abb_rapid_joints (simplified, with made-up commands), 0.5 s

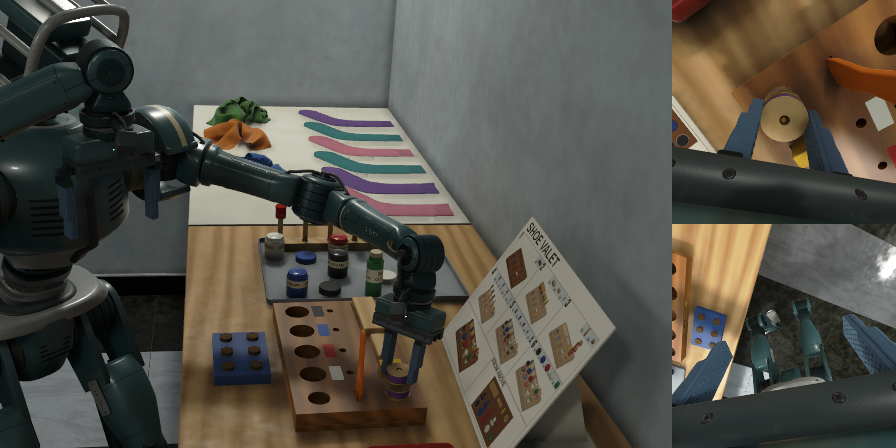R joints 123 30 -83 91 -59 111 -105, 397 -117 399, 0 0 -100, -10 -100 0, 110. L joints 76 34 -69 53 -98 89 -67, 609 286 81, 2 -17 -99, -99 -12 0, 40. Torso joints 359. Base. Camera 1328 -725 859, -61 70 -39, 74 67 5
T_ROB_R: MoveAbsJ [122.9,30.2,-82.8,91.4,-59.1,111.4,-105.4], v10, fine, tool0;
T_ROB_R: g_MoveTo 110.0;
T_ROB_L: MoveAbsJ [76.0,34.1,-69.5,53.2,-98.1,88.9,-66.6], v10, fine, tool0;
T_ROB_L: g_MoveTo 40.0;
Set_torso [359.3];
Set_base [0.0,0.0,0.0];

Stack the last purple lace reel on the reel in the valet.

T_ROB_L: MoveAbsJ [74.9,33.9,-69.7,52.6,-98.3,87.6,-67.1], v30, fine, tool0;
T_ROB_L: g_MoveTo 30.1;
